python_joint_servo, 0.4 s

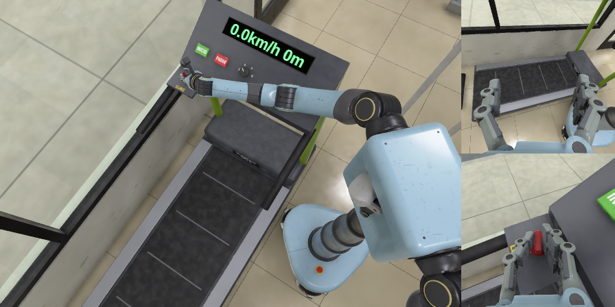R joints 33 37 46 -13 -49 -122, 552 -765 904, 35 -73 -59, -90 -43 0, 12. L joints 29 32 60 87 -83 103, 572 338 928, 36 -79 -50, -88 -46 10, 104. Torso joints 653. Camera 479 137 2213, -3 -36 -93, -98 21 -5
right.servo_j([0.580, 0.654, 0.801, -0.220, -0.847, -2.129])
right.gripper.move(0.012)
left.servo_j([0.502, 0.552, 1.043, 1.516, -1.455, 1.802])
left.gripper.move(0.104)
torso.move(0.653)

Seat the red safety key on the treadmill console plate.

right.servo_j([0.600, 0.642, 0.744, -0.245, -0.806, -2.116])
right.gripper.move(0.000)
